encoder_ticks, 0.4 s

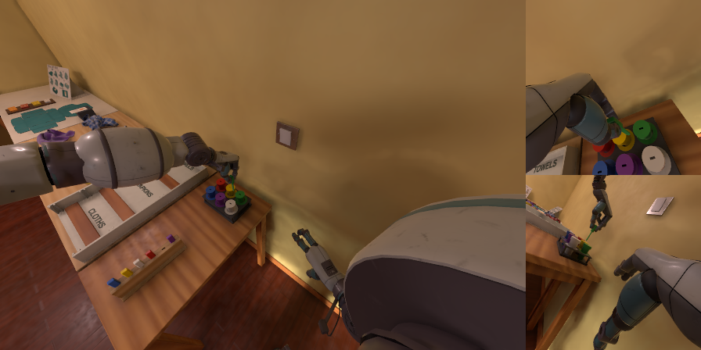R joints -46 -3 14 138 23 -8 -13, 279 -308 73, 57 -10 -82, 80 -14 58, 119, tips 21 -14 152, 30 130 154, 6 130 154. L joints 104 15 -111 91 74 -34 26, 670 -207 192, 0 -1 -100, -49 87 -1, 0, tips 21 -45 153, 25 -71 155, 9 -56 79. Torso joints 541. Camera 135 -44 742, 61 -37 -70, -52 -85 0
1530,2014,2211,3623,2313,1952,1902,119,21,-14,152,30,130,154,6,130,154,3233,2216,788,3087,2888,1662,2348,0,21,-45,153,25,-71,155,9,-56,79,541

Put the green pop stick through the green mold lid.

1530,2015,2211,3623,2314,1953,1902,119,21,-14,152,30,130,154,6,130,155,3230,2209,790,3074,2908,1669,2313,0,23,-59,148,27,-57,150,9,-56,79,540
